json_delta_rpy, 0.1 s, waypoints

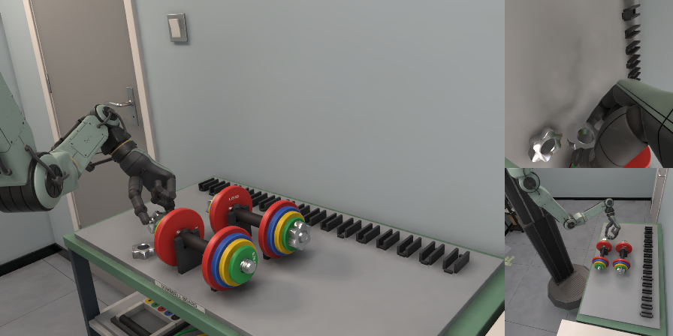R 309 376 82, 10 -74 -66, 77 48 -43, 27, tips 21 24 149, 19 87 150, 8 54 76, -14 52 67. Base. Camera 387 -696 554, 13 93 -33, 98 -17 -8

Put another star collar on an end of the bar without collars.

{"arm": {"position": {"x": -8.6, "y": -5.8, "z": -0.5}, "rotation": {"roll": -7.2, "pitch": 1.8, "yaw": 5.4}, "grip": 0.10, "thumb": {"thumb_x": 1.7, "thumb_y": 41.0, "thumb_z": -14.0}, "index": {"index_x": 7.7, "index_y": -39.9, "index_z": -14.9}, "middle": {"middle_x": 0.0, "middle_y": 0.0, "middle_z": -0.1}, "ring": {"ring_x": 0.0, "ring_y": 0.0, "ring_z": -0.1}}, "base": {"forward": 0.1, "left": 0.0, "turn_left": 0.0}}
